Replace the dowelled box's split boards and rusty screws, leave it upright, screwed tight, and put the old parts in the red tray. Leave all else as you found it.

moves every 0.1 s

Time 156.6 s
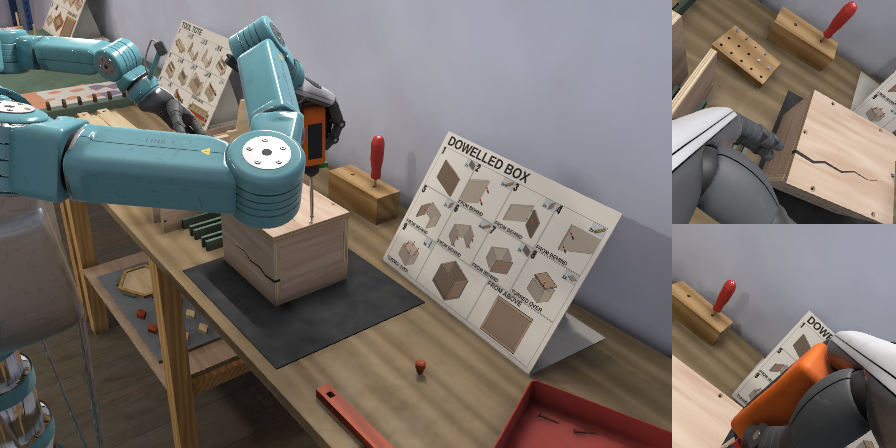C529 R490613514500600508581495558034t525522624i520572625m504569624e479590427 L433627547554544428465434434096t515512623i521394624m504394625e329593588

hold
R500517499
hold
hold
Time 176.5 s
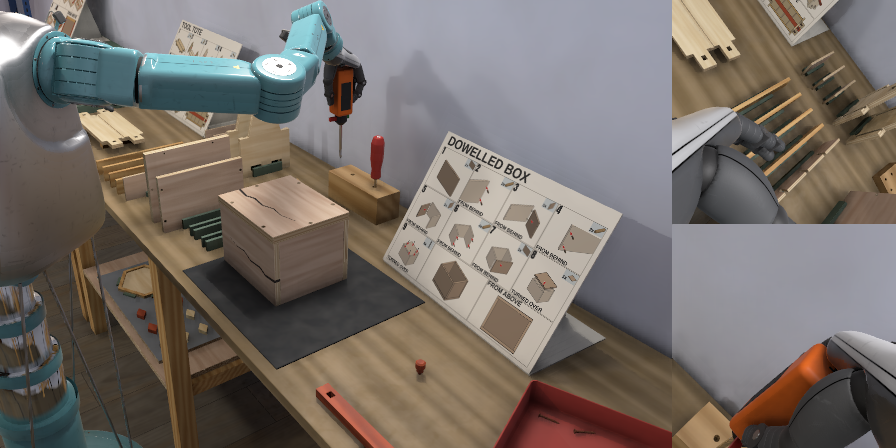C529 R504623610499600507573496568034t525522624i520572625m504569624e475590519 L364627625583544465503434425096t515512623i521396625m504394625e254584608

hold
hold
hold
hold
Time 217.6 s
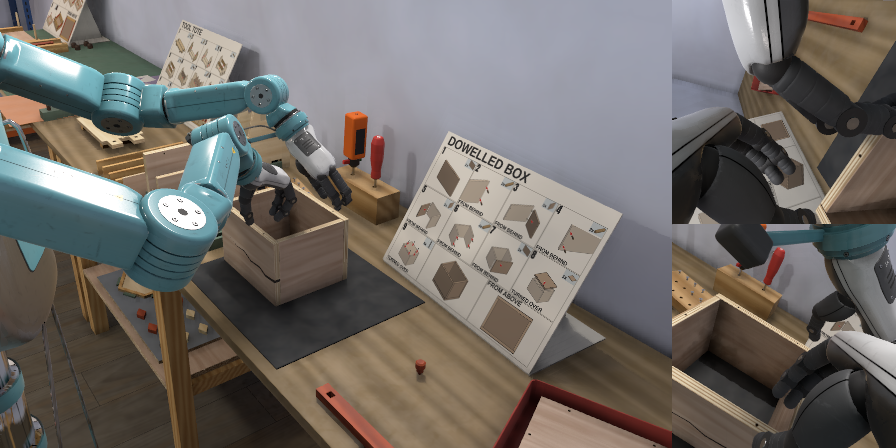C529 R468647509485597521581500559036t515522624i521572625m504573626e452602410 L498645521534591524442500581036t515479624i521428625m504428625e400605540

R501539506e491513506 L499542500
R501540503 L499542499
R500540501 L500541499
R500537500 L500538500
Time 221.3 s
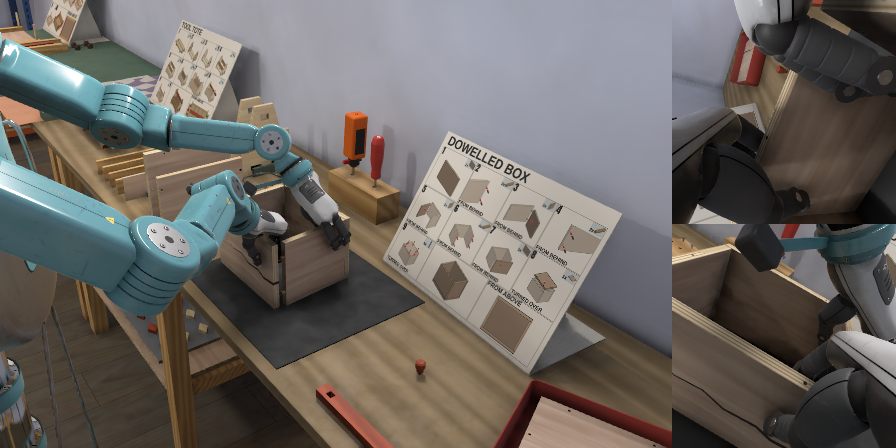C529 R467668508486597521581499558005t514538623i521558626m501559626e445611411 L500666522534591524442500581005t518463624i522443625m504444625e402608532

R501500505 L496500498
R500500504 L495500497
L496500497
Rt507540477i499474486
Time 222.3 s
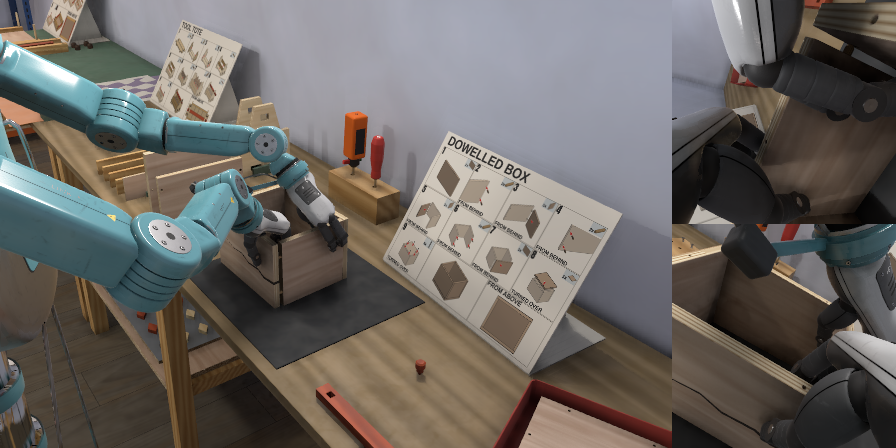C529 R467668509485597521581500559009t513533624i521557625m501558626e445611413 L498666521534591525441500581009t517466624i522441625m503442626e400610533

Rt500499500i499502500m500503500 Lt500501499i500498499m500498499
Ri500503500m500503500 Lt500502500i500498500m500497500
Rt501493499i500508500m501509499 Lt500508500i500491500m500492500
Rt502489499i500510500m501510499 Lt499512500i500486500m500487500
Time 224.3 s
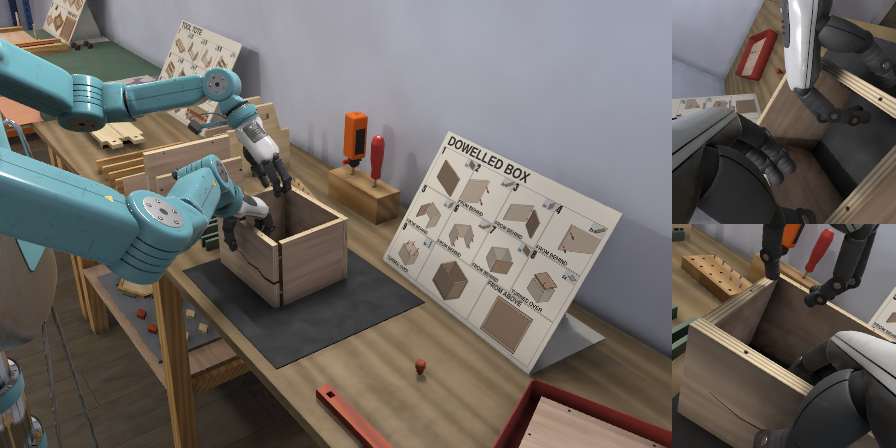C529 R455668525484597520579500561030t515524624i521569625m504570625e440610426 L467651551522596517437501578036t515479625i522428625m504428625e375612560

R484499522e493491522 L479531521498499503500
R484500521500499500500e490494521 L490543510
R487500517500499500500 L497539503
L499521500
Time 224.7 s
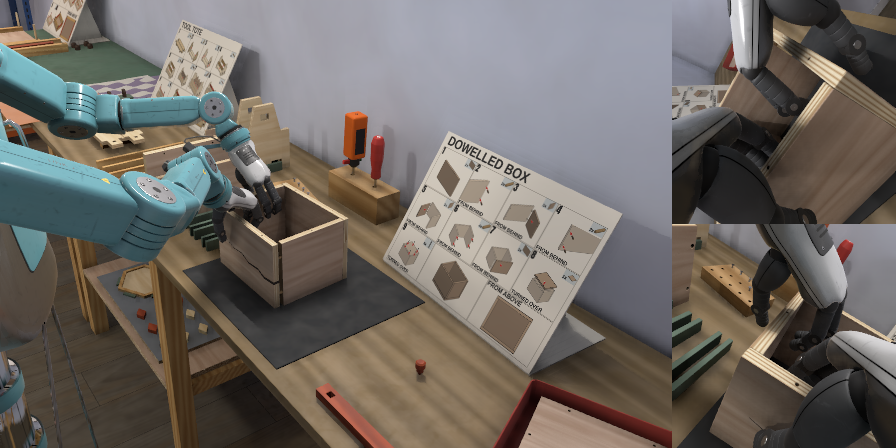C529 R450668533484597520578500563030t515524624i521569625m504570625e436607435 L463666555520597516437500578036t515479625i522428625m504428625e370615559

hold
hold
R500500500
Rt500503500i500498500m500498500 Lt500496500i499502500m500503500
Rt500505500i500495500m500495500 Lt500494500i499504500m500505500
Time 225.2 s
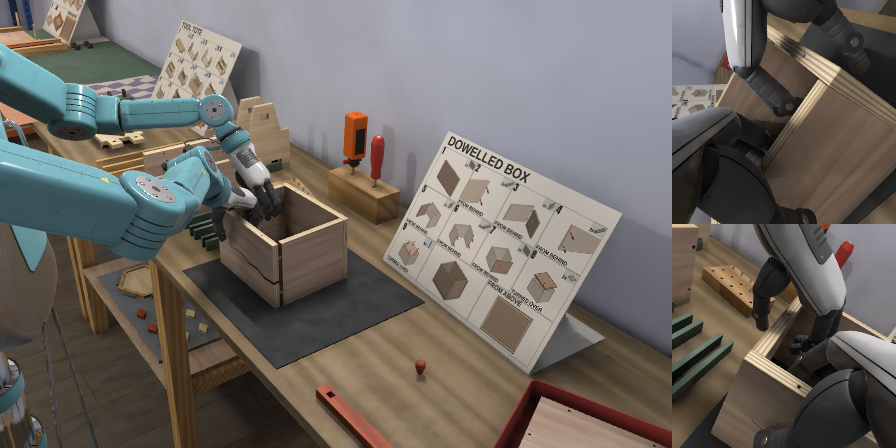C529 R450668533484597520578500563029t515525624i521569625m504569625e436607435 L463666555520597516437500578035t516478625i521428625m504428625e370616559

Rt500505500
Rt500505500i500495500m500495500 Lt500495500i500504500m500505500
Rt500504500i500495500m500495500 Lt499495500i500504500m500505500
Rt500504500i500495500m500495500 Lt499495500i500504500m500505500
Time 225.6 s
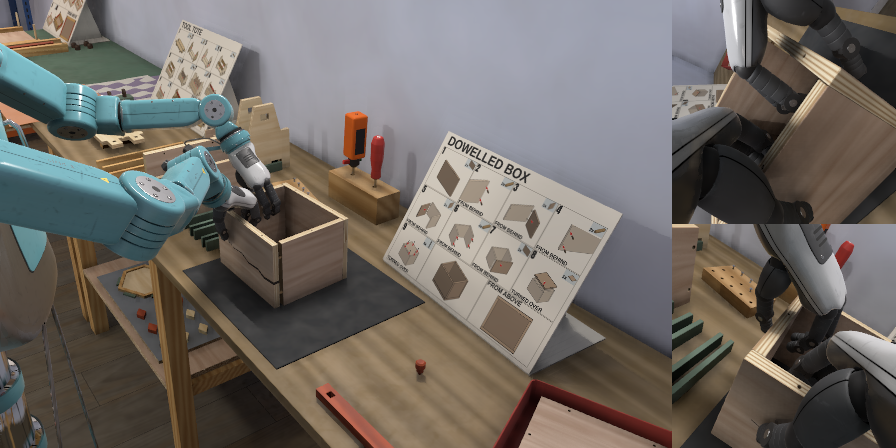C529 R450668533484597520578500563017t515531624i521563625m504563625e436607435 L463666555520597516437500578023t516472625i521433625m504435625e370616559

Rt500504500i500495500m500495500 Lt500495500i500504500m500505500
Rt500499500i500495500m500495500 Lt500495500i500504500m500505500
Rt500499500i500495500m500495500 Lt500495500i500504500m500505500
Ri500495500m500495500 Lt500500499i500504500m500505500
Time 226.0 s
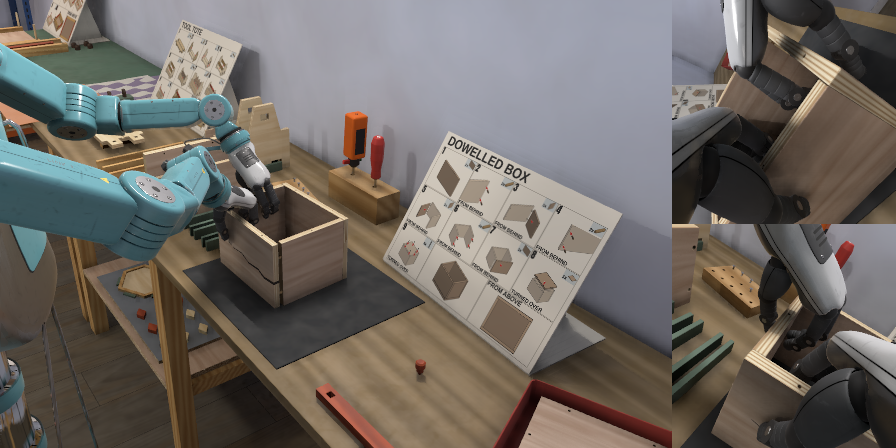C529 R449668533484597520578500563011t515531625i521557626m504557625e436607435 L462666555520597516437500578012t515467625i521438625m504441625e370616559

Ri500494500m500495500 Lt500500499i500504500m500505500
Rt500509498i499495498m500498499 Li500504500m500500499
Rt502526491i498485493m501493496 Li500504500m500499499
Rt505540480i498476486m501488492 Lt500499500i500505500
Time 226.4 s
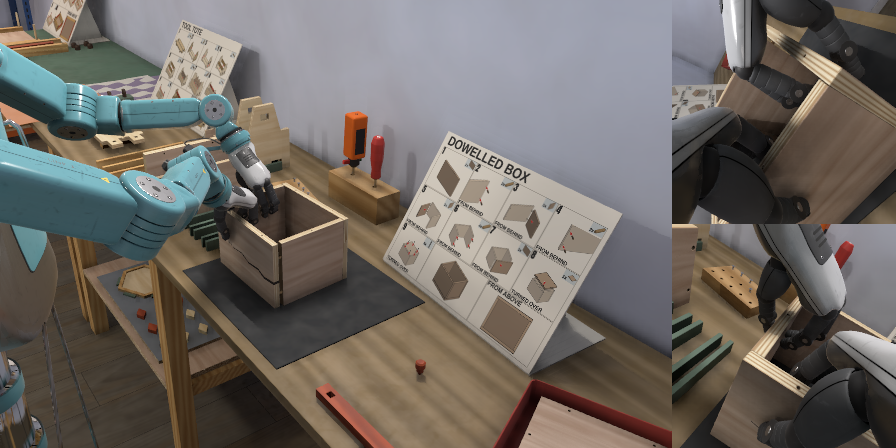C529 R450668533484597520578500563007t515533624i521555625m504555625e436607435 L463666555520597516437500578011t515468624i521442625m504442625e370616559

R499500499t506542477i498473484m501486492 Li501500500
R498500498t506542477i499472484m501485492 L501500501t502484495i500510496m500506498
R496500496 L502500502t504468486i499519490m500511495
R493500495t505540478 L503500502t506459477i498527485m501515493
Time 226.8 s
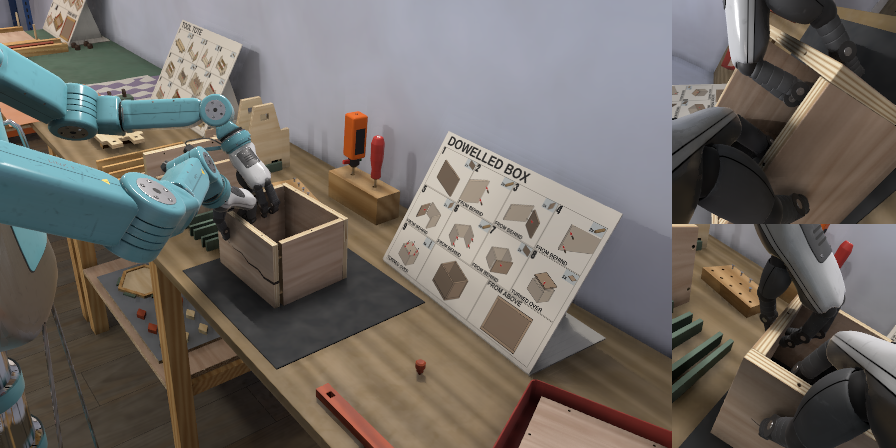C529 R449668532484597520578500563005t516535624i521555625m509555625e436608434 L463666555520597516437500578007t516465624i523444625m504443624e370616559

R490500494m496484491 L504499503t504461478
R488500493500499501500 Lt502460478
R490500493
R493500493 L500499499
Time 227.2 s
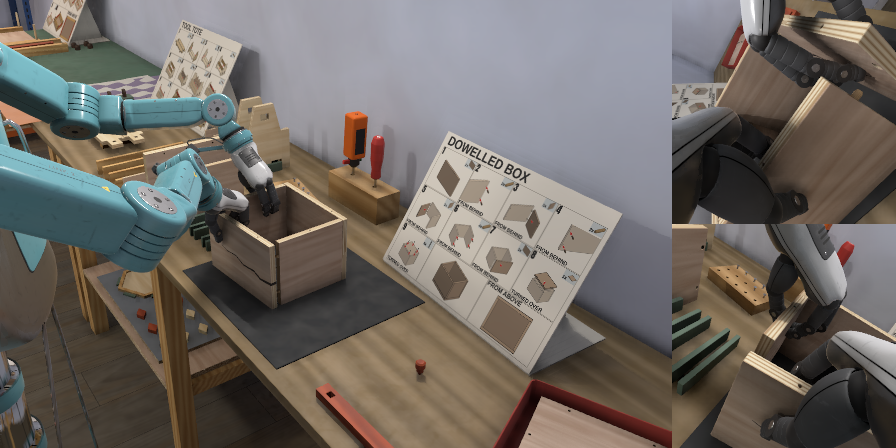C529 R446668530484597521578500563005t514535624i521555625m506556625e437610431 L464666556520597516437500578006t515465624i521444625m506444625e372615559

R493500494 L499499498
R493500494 L498499497
R494500495t508540477m499482490 L497499497
R496500497
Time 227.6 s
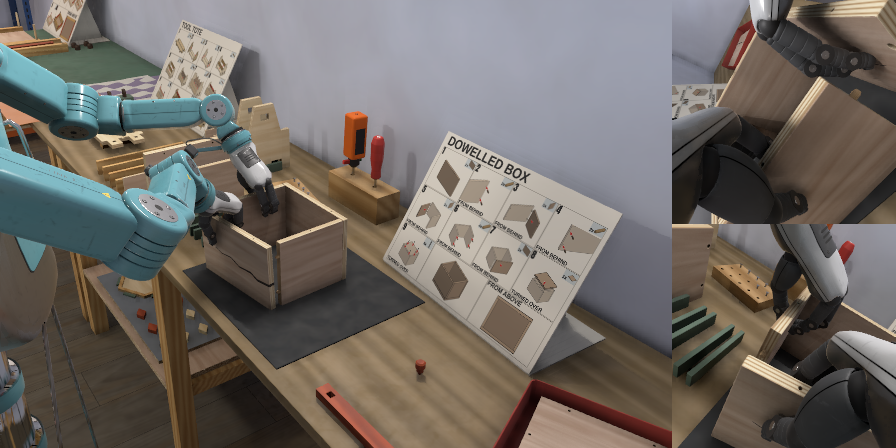C529 R443668527484597520577500563005t513535624i521554625m506556625e438611429 L463666555520597516437500578006t515464624i521444625m506444625e371616559

hold
Rt510541478i498473485m501483491
hold
hold
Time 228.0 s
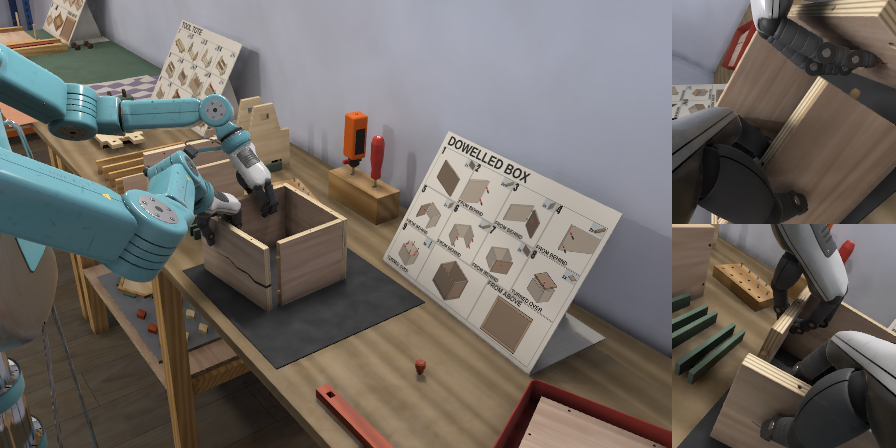C529 R443668527483597520577500563005t515534624i521554625m508556625e438611429 L463666555520597516437500578006t515464624i521444625m506444625e370616559

Rm497482490
hold
hold
hold
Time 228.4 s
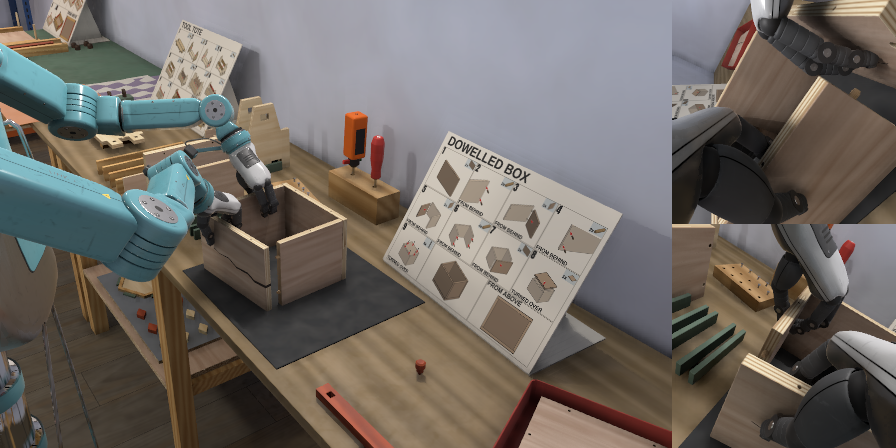C529 R442668527483596520577500563005t514534624i522554625m506556625e438611429 L463666555520597516437500578006t515464624i521444625m506444625e370616559

L499498499t506461478m498514492
hold
L499499500
hold
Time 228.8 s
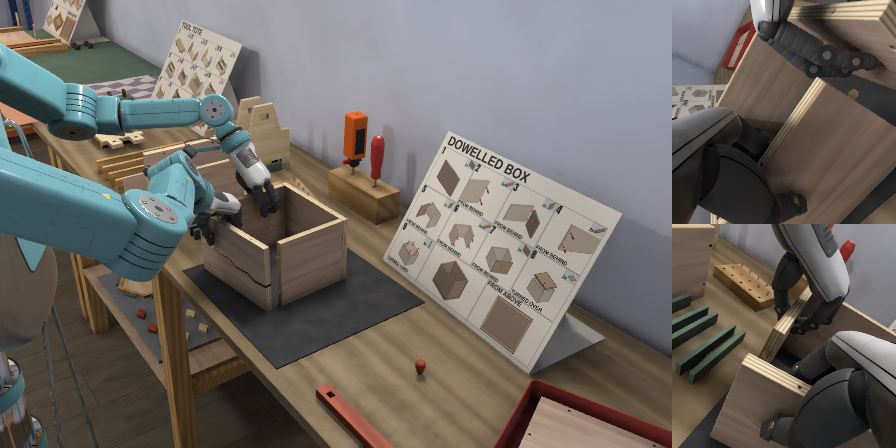C529 R442668527483596520577500563005t514534624i522554625m505556625e438611429 L463666555520597516437500578005t514464623i520444625m501444624e370616559

hold
hold
hold
Rt508535483i498478489m499485492 Lt505467484i499522489m503511494
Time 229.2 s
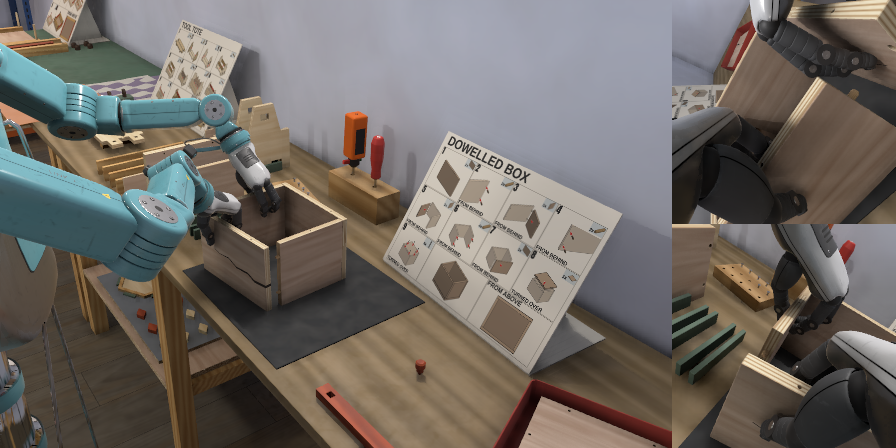C529 R443668527483596520577500563005t514534624i522554625m505556625e438611429 L463666555520597516437500578005t515465624i520444625m501444624e370616559

Rt503514496i499491497m499494498 Lt502487496i500509497m502504499
Rt500499500i500501500m501500500 Lt500501500i500499500m500499500
Rt500499500i501501500m504501500 L500499500t500501500i499499500m499499500
Rt500499500i500502500m502502500 Lt500501499i499498499m499498499
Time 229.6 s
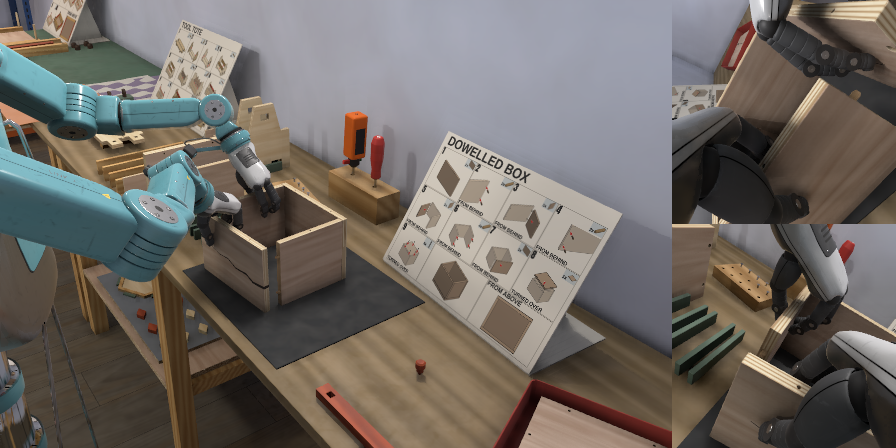C529 R443668527483597520577500563009t514532625i521556626m504557626e438611429 L463666555520597516437500578010t515467624i521443625m501442625e370616559

Rt500499499i500502499m501503499 Lt500501499i500498499m499498499
Rt500496499i500506499m501506499 Lt500504500i500495500m500495500
Rt501492500i500512500m500510500 Lt500510500i500489501m501489501
Rt501495500i500510500m499508500 Lt500512501i500488501m502488501
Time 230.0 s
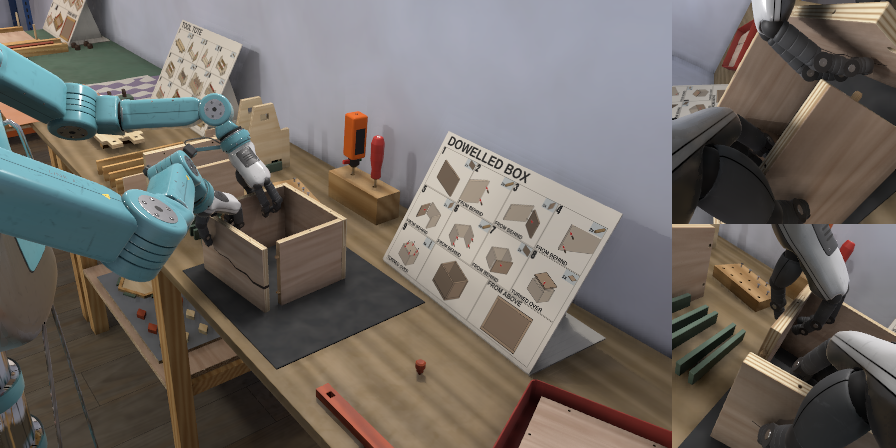C529 R443668527483596520578500563019t514528624i522562625m505563625e438611429 L463666555520597516437500578019t515471624i520437625m501437625e370616559

Lt500508501
Ri500501500 Li501495500m502495500
Lm502498500
hold
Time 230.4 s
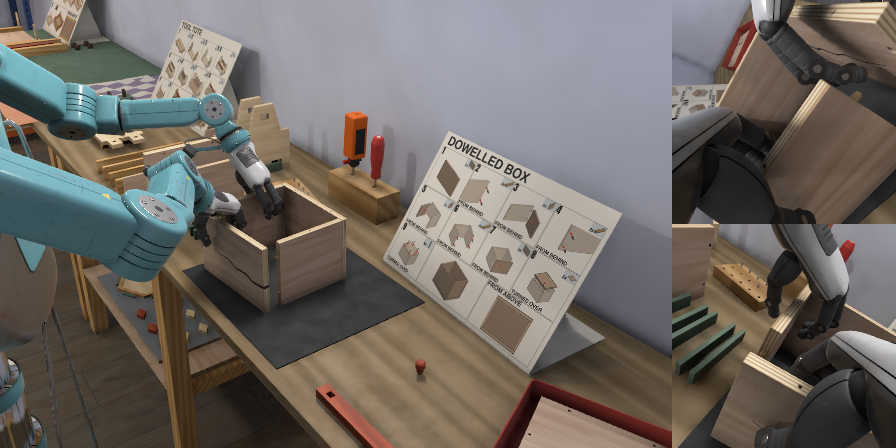C529 R443668527483596520578500563027t515526624i521567625m504567625e438611429 L463666555520597516437500578036t514479625i521428625m503428625e370616559

hold
R501500499
R506500494497500497500
R512501489493500494500 L500498500
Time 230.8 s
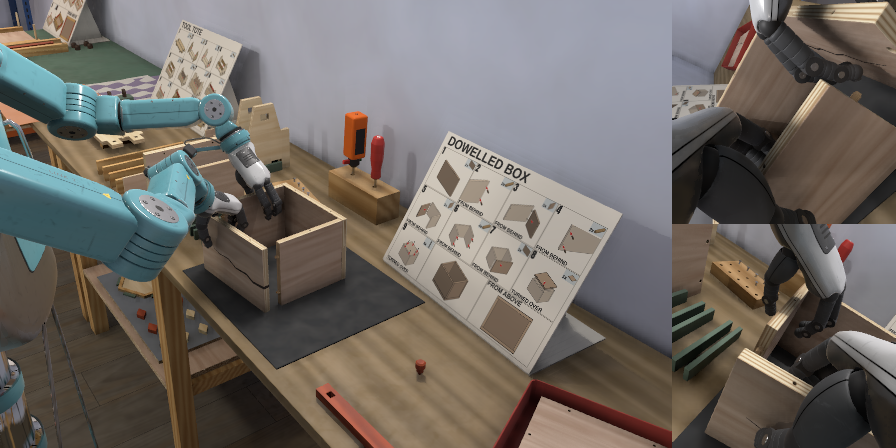C529 R444668525486597517578500563027t515526624i521567625m504567625e438611429 L463666555520597516437500578037t514479625i521428625m504428625e370616559

R515501485491500492500 L500487500
R515502484490500492500 L500472500
R515501485490500492500e506491501 L500459500
R514501486491500493500e506491501 L500453500
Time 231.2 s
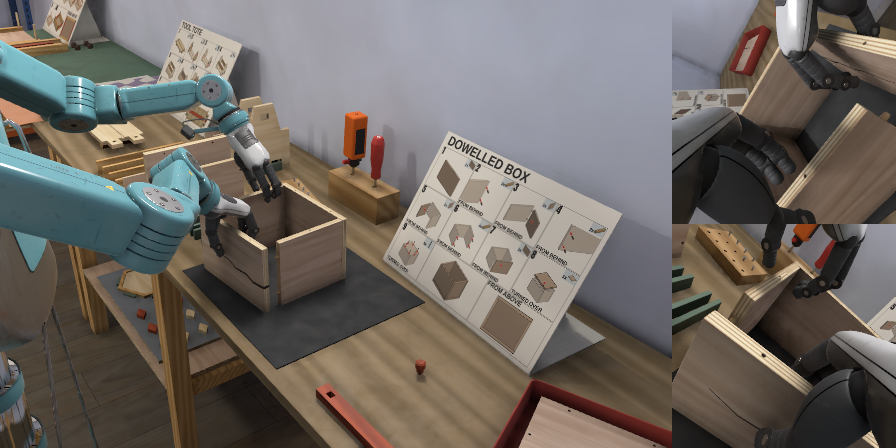C529 R451668518497600504577500563027t515526624i521567625m504567625e440608428 L463653555520597516437500578037t514479625i521428625m504428625e370613562

R509501490494500495500 L500467500
L500487500
hold
hold
hold
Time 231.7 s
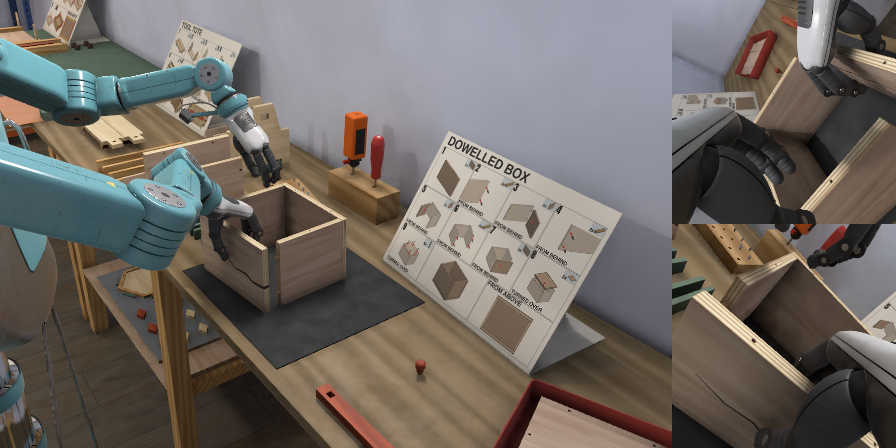C529 R453669516500600500577500563027t515526624i521567625m504567625e441607429 L463647555520597516437500578037t514479625i521428625m504428625e370610564

hold
hold
L501501500
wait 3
Rt500504500i500496500m500495500
hold
